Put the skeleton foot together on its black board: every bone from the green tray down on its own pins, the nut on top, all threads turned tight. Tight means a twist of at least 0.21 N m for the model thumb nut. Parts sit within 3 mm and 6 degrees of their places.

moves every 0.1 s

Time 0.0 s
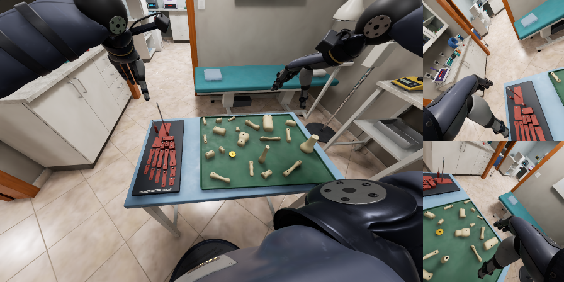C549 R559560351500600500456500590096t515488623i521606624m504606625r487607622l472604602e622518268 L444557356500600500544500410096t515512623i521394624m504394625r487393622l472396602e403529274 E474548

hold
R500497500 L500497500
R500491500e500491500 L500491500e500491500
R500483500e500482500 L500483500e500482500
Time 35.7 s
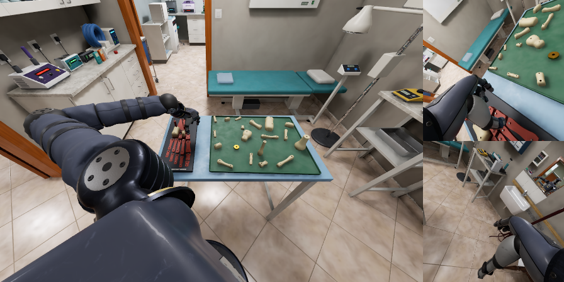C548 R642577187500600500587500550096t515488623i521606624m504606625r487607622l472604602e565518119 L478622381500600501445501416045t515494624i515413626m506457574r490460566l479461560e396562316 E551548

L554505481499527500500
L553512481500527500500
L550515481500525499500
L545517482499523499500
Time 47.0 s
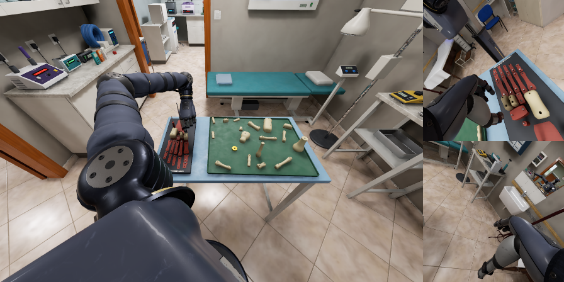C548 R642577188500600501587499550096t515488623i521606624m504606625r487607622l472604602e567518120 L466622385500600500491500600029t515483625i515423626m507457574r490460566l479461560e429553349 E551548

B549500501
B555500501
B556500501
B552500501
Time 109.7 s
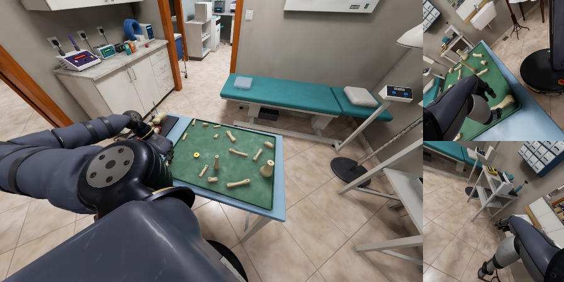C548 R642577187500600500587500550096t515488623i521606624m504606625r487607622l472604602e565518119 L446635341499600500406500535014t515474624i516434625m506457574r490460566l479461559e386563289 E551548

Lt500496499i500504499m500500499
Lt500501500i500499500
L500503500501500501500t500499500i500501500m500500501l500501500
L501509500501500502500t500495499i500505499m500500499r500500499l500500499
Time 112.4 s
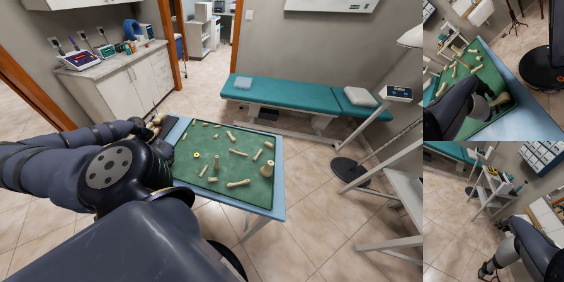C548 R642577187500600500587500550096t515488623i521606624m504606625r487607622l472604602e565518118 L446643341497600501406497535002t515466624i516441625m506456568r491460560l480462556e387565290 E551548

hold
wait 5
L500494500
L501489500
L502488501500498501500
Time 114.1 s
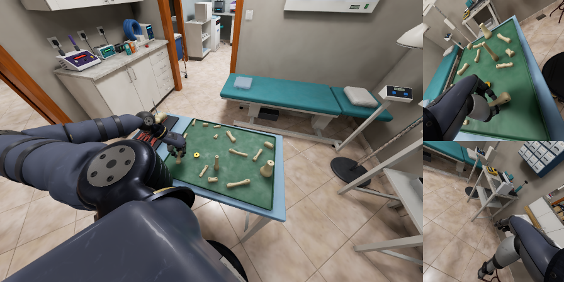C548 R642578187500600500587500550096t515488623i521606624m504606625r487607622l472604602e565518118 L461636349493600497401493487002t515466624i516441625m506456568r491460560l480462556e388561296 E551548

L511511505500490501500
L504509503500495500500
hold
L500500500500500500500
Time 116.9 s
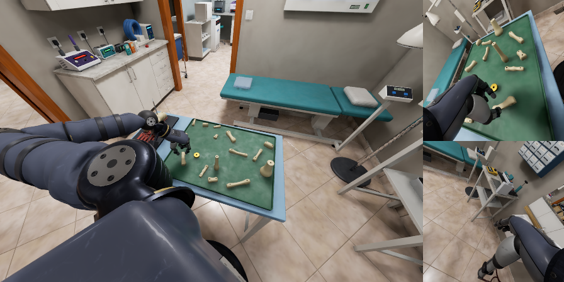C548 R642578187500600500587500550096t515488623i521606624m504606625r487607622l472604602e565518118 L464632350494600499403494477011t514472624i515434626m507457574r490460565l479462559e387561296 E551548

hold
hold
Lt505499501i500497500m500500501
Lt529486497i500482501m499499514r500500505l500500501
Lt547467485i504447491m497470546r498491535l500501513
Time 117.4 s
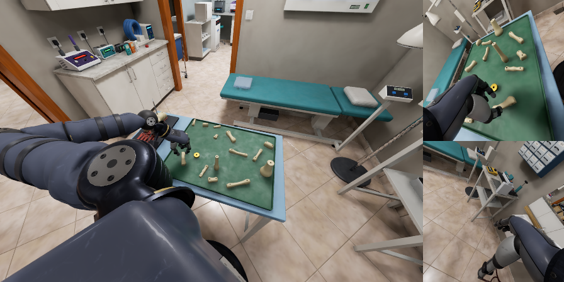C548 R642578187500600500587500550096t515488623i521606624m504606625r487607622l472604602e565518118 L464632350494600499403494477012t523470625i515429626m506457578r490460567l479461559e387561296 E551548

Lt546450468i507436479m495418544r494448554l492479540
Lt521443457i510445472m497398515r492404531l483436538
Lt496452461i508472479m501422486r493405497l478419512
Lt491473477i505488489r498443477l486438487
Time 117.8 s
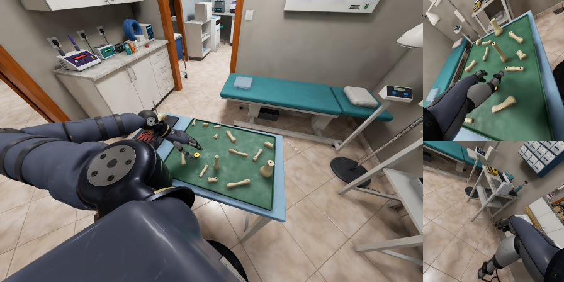C548 R642578187500600500587500550096t515488623i521606624m504606625r487607622l472604602e565518118 L464632350494600499403494477034t570416589i523364604m502369619r483391620l467423605e388561296 E551548

Lt489487490i502495495m502490491
Lt493497500m501494494r501495494l502492493
L498499501500502500500t495499501m500495495l502496497
L497498504500506500500r500499499l501498498
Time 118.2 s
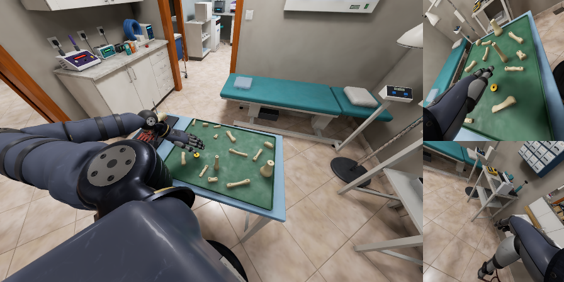C548 R642578187500600500587500550096t515488623i521606624m504606625r487607622l472604602e565518118 L464632350494600499403494478029t556396574i526356596m505348603r482356598l460377586e387561296 E551548

L495499506500510500500l500499499
L493501508500514500500l500500499
L491501511500518499500l500501500
L489502513500521499500l500500499
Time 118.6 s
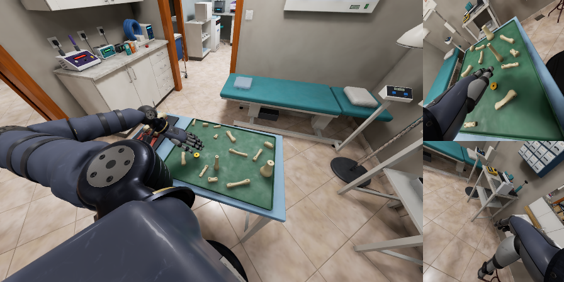C548 R642578187500600500587500550096t515488623i521606624m504606625r487607622l472604602e565518119 L461632354495600500400495498030t555396574i526356596m504347602r482355598l460378586e389562300 E551548

L488502514499524499500e508508520
L487502514499526499500
L487502515500527499500
L486503516500527499500
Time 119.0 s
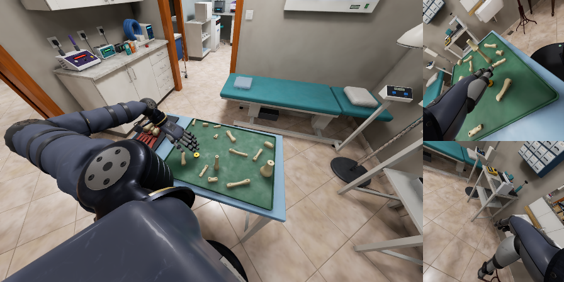C548 R642577187500600500587500550096t515488623i521606624m504606625r487607622l472604602e565518118 L456633359497600501405497530030t555396574i526356596m504347602r482355598l460377585e392564309 E551548

L486503516499527499500
L486502516499527499500
L487502515499526500500
L488502515499525500500
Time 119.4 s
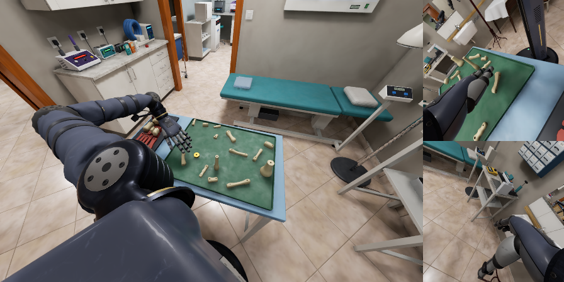C548 R642577187500600500587500550096t515488623i521606624m504606625r487607622l472604602e565518118 L449634366499600501428499569030t555396574i526356596m504347602r482355598l460377585e399562321 E551548

L490506512499521500500
L493512508500514500500
L496513504500507500500
hold
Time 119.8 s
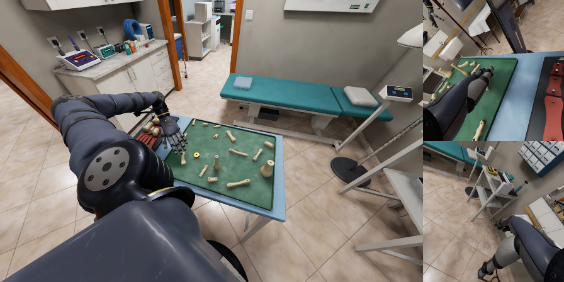C548 R642577187500600500587500550096t515488623i521606624m504606625r487607622l472604602e565518118 L446637370500600500444500583030t555396574i526356596m504347602r482355598l460377585e405560329 E551548

hold
hold
L500507500
L500513500
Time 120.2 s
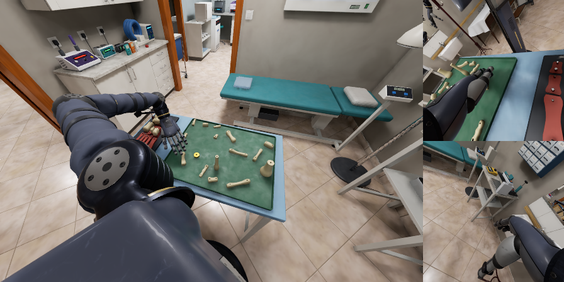C548 R642577187500600500587500550096t515488623i521606624m504606625r487607622l472604602e565518119 L446639370500600500445500583030t555396574i526356596m504347602r482355598l460377585e405559330 E551548

L500515500
L500512500e505494506
L500509500e506494507
L500507500e505496506
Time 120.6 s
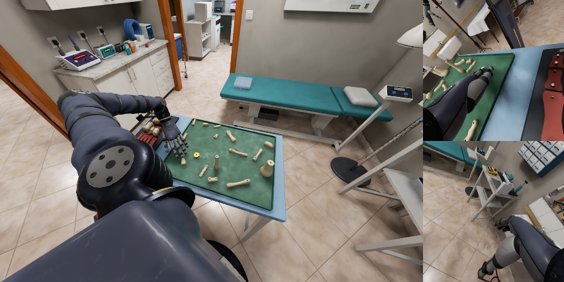C548 R642577187500600500587500550096t515488623i521606624m504606625r487607622l472604602e565518118 L446645370500600500445500583030t555396574i526356596m504347602r482355598l460377585e408558332 E551548

L500505500e503497503
L500504500e503499504
L500504500e502498503
L500504500e502498502
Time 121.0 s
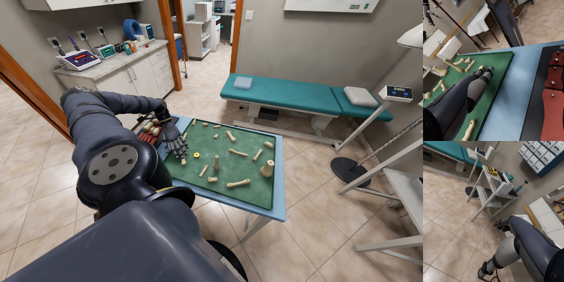C548 R642577187500600500587500550096t515488623i521606624m504606625r487607622l472604602e565518118 L446647370500600499445501583031t555396574i526356596m504345600r482355598l460377585e409557334 E551548

L499503500m500502502
L498502500m500503504
L497501500
L497501500
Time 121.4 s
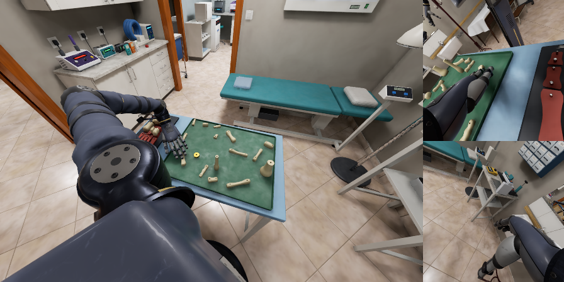C548 R642577187500600500587500550096t515488623i521606624m504606625r487607622l472604602e565518119 L445647370501600499445501583031t555396574i526356596m504344599r482355598l460377585e409556334 E551548

L497501500m500504505
L497501500
L497502500
L497502500
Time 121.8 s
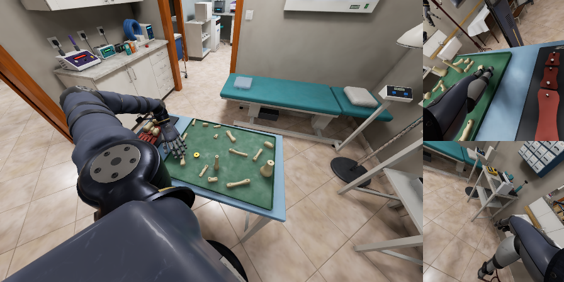C548 R642577187500600500587500550096t515488623i521606624m504606625r487607622l472604602e565518119 L444647370501600499445501583031t555396574i526356596m504345600r482355598l460377585e409556334 E551548

L496502500m500505505
hold
L497502500m500505506
L497501499m500502502
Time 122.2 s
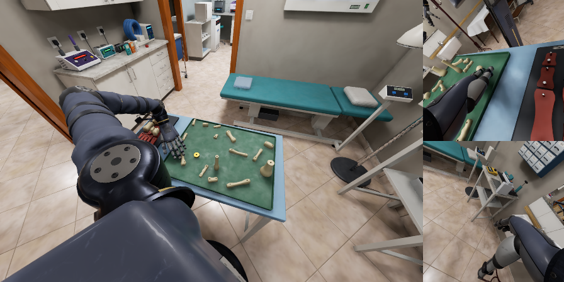C548 R642577187500600500587500550096t515488623i521606624m504606625r487607622l472604602e565518118 L443647370501600499445501584029t555396574i526356596m505349604r482355597l460377585e409556334 E551548

L497501499m499501501
L497501499m499498498r501501501
L497501500m500497497
L497501500
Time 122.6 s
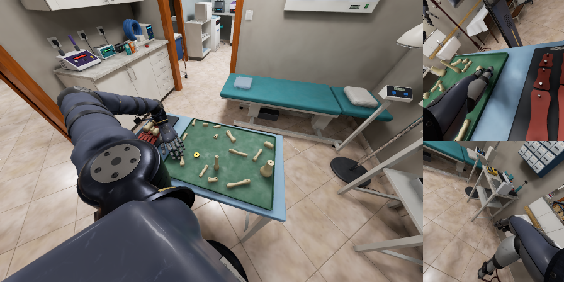C548 R642577187500600500587500550096t515488623i521606624m504606625r487607622l472604602e565518119 L442648370500600500445500583029t555396574i526356596m504348604r482355597l460377585e408556333 E551548

L498501500
L497502500m500499499r500501502
L497502500r500502502
L498501500
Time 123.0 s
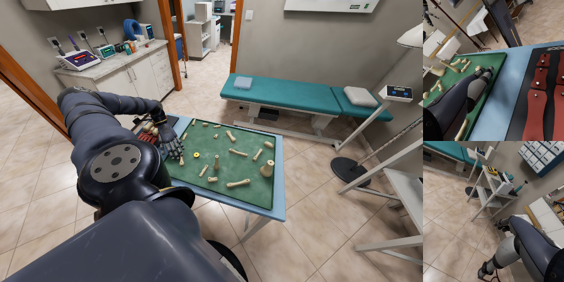C548 R642577187500600500587500550096t515488623i521606624m504606625r487607622l472604602e565518118 L441648370500600500445501583030t555396574i526356596m505346602r482353596l460377585e408556333 E551548

L498499500r501502502
L499497500r501503503
L500493500r501503504
L501488500
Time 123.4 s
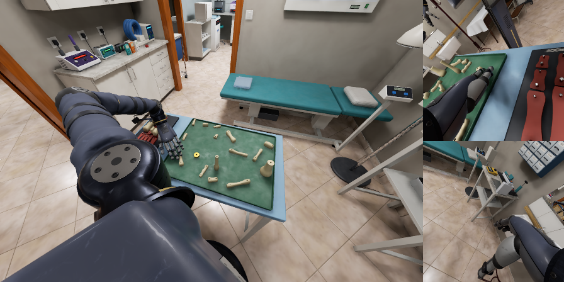C548 R642577187500600500587500550096t515488623i521606624m504606625r487607622l472604602e565518118 L440647370500600500445500583030t555396574i526356596m505346602r483356598l460377585e407556332 E551548

L500483500r500499500
L500478500r499498498
L500474500
L500473500
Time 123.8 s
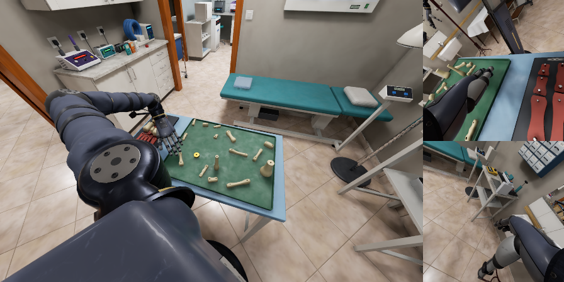C548 R642577187500600500587500550096t515488623i521606624m504606625r487607622l472604602e565518118 L440638370500600500445500583030t555396574i526356596m505346602r482356599l460377585e404556328 E551548

L501477499r500501500
L500482500
L500490500r500501500
L500497500r500496495
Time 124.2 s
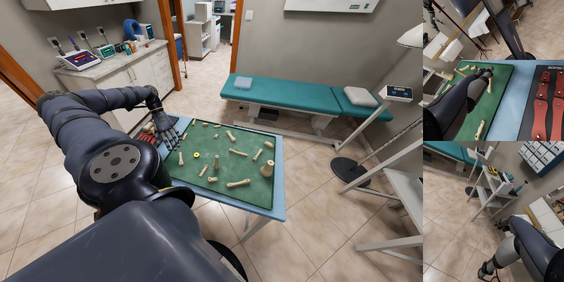C548 R642577187500600500587500550096t515488623i521606624m504606625r487607622l472604602e565518119 L440630370500600500445500583030t555396574i526356596m505346602r483360603l460377585e402555326 E551548

hold
hold
Lt503501501i500502503m500501501
Lt519519512i500510511m500507507r500505504l500501502
Lt521547530i499522519m501519515r502547519l502520515
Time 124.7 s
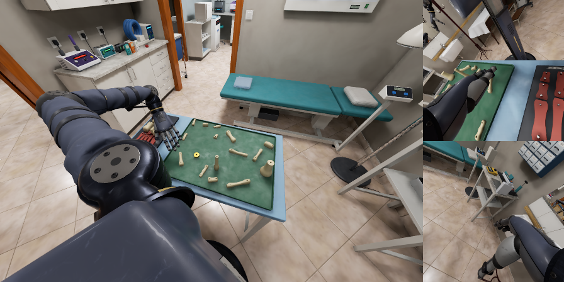C548 R642577187500600500587500550096t515488623i521606624m504606625r487607622l472604602e565518118 L441630369500600500445500583031t561400577i526359600m505348604r483360603l460377585e402555326 E551548

Lt500576544i498530522m501534520r505589500l511563514
Lt457591540i498528517m502536516r507591461l517579485
Lt446572522r506553445l514559462
Lt456539506m500514503l510523464
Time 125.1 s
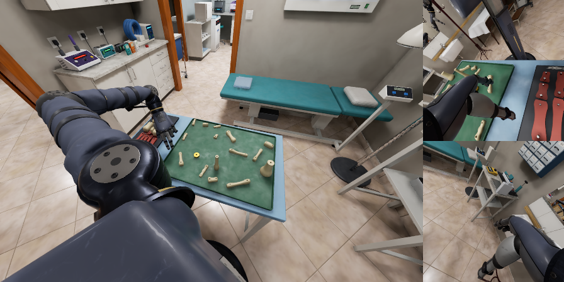C548 R642577187500600500587500550096t515488623i521606624m504606625r487607622l472604602e565518118 L441630369500600500445500583095t531500626i524393624m507389625r490460573l477460571e402555326 E551548

Lt481520497r500501487l505502482
Lt489508497l502500494
L501499499500498500500t494493500i500512502m500510500l501500496
L503498497500494500500t495487501i500515502m500513500
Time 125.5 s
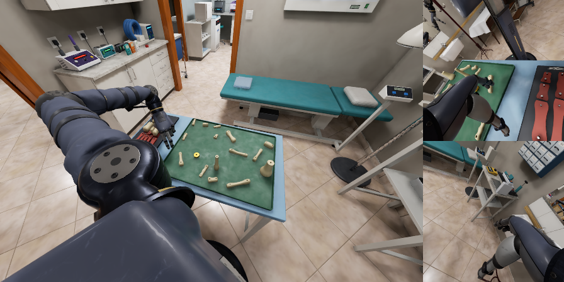C548 R642577187500600500587500550096t515488623i521606624m504606625r487607622l472604602e565518118 L441630369500600500443500582093t516507624i524401626m506398626r490460566l479461560e401555325 E551548

L506498494500490500500t499486501i500514500
L508499492500486500500i500509499m500511499e490503485
L510501490500482500500t500496500i500510500m500511500e488503482
L512502488500479500500t500500498i500513500m500512500e487504479
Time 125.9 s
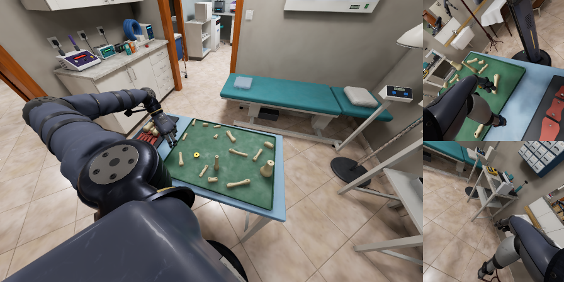C548 R642577187500600500587500550096t515488623i521606624m504606625r487607622l472604602e565518118 L444630366500600500429500570068t516495627i524413625m506411625r490460566l478461560e398556320 E551548

L513502487500476500500t499499498i500512500m500512500e486500477
R500500500 L514502487500474500500t500492499i500512500m500512500e486499475
L514502486500473500500t500488500i500512500m500512500
L515502485501473499500t500489500i500505500m500512500
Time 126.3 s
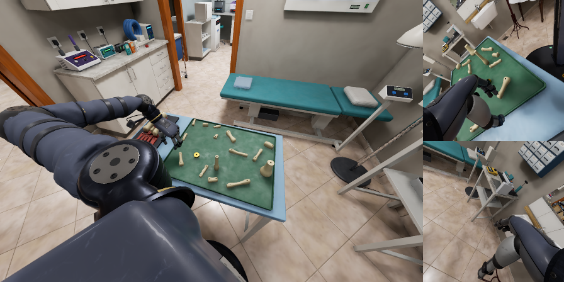C548 R642577187500600500587500550096t515488623i521606624m504606625r487607622l472604602e565518118 L450631361499600500408499539047t515489624i524429626m506426625r490460566l478461560e392556310 E551548

L515502485501473499500t500489500i500505500m500505500
L515502486500474500500t500489500m500505500
L515502486500474500500t500489500
L514502486500475500500t500498499i499503499m500504499r500499499
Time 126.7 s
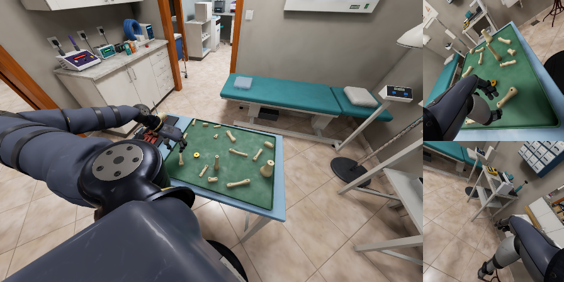C548 R642577187500600500587500550096t515488623i521606624m504606625r487607622l472604602e565518118 L457632354499600500400499495026t515474625i524434626m506434625r490460566l478461560e389553301 E551548

L511505489500479499500t500498500i500501500m500501500
L507511493501486499500t500498500i500501500m500501500
L504513496500493499500t500492499i500503499m500502499r500500498l501500498
Lt500499500i499500500m501500500r500500501l501500500
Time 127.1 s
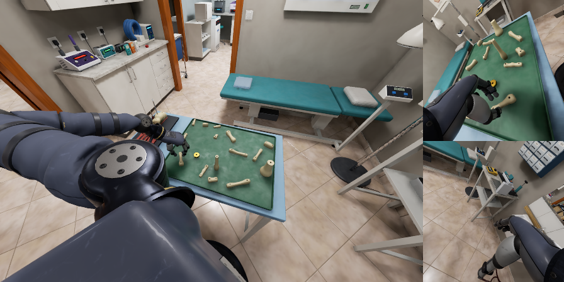C548 R642577187500600500587500550096t515488623i521606624m504606625r487607622l472604602e565518119 L460636351500600500403500478019t515471624i524437625m506436625r490460565l479461559e388549299 E551548

Lt500500501i500499500m500499500r500500501
Lt500502501m500498501l500500501
hold
L500504500e500503501
